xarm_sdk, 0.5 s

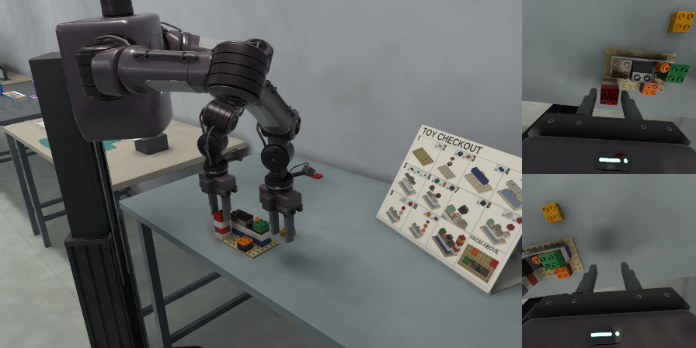R 405 -138 93, 0 0 -100, 58 -81 0, 44. L 241 17 83, 0 0 -100, 67 -74 0, 44. Base. Camera 376 -1151 658, -1 93 -37, 100 -1 -7
right.set_servo_cartesian([404.7, -138.3, 92.8, -179.9, 0.3, 35.5])
right.set_gripper_position(343)
left.set_servo_cartesian([240.9, 17.0, 82.6, -179.8, -0.1, 42.2])
left.set_gripper_position(343)
base.move(0.0, 0.0, 0.0)

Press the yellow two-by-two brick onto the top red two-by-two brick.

right.set_servo_cartesian([410.6, -94.5, 85.6, -180.0, -0.1, 37.9])
left.set_servo_cartesian([247.2, 24.3, 114.4, -179.7, -0.2, 40.2])
base.move(0.2, 0.0, 0.0)
